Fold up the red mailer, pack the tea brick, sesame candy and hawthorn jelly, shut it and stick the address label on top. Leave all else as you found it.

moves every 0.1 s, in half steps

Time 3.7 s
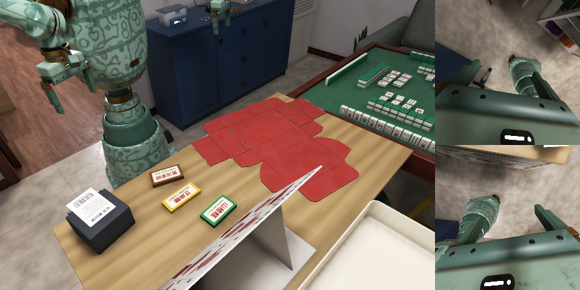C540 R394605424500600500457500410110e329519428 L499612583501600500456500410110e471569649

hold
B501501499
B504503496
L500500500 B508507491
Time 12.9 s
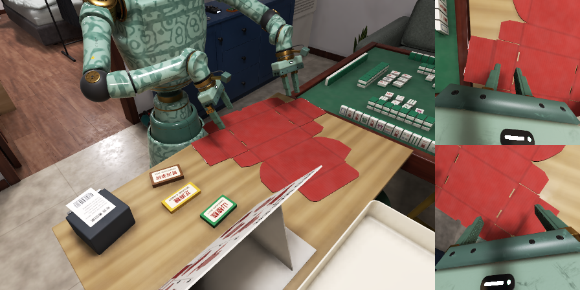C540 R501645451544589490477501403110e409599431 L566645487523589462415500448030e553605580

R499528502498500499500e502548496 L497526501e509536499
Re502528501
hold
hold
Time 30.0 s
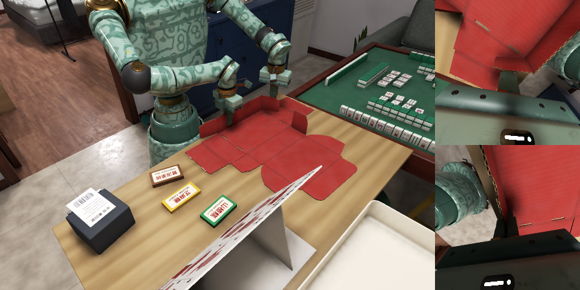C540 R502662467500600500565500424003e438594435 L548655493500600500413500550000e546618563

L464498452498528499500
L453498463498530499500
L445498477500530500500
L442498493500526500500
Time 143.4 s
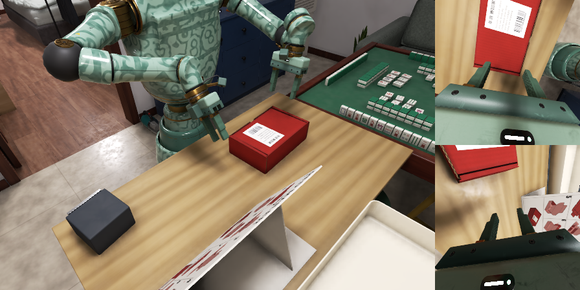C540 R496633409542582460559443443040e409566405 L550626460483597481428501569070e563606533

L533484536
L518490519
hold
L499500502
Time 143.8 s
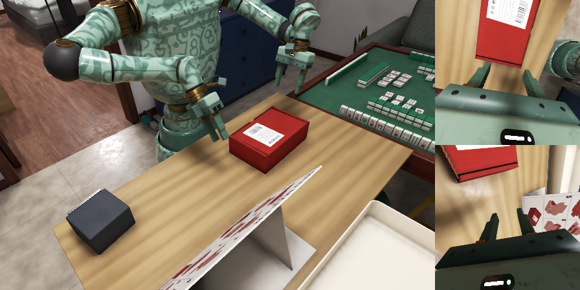C540 R496633409541582460559443443040e409566405 L553624463483597481428500569070e566604538

hold
hold
hold
hold
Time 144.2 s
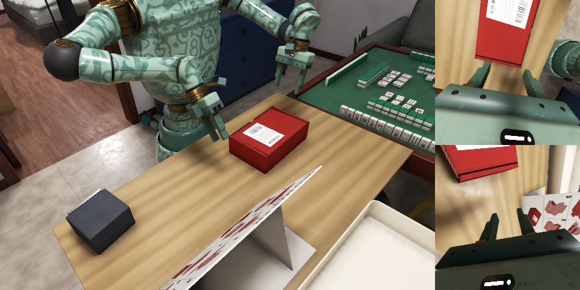C540 R496633409541582460559443443040e409566405 L553624463483597482428500569070e566604538

hold
hold
hold
hold
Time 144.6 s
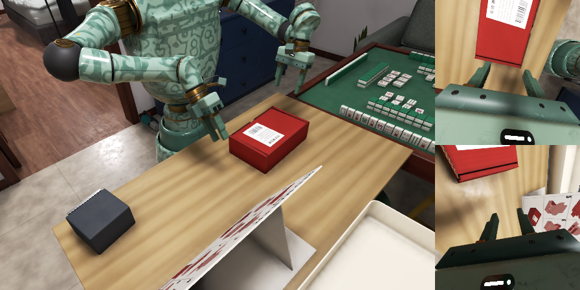C540 R496633409541582460559443443040e409566405 L553624463483597482428500569070e566604538

done
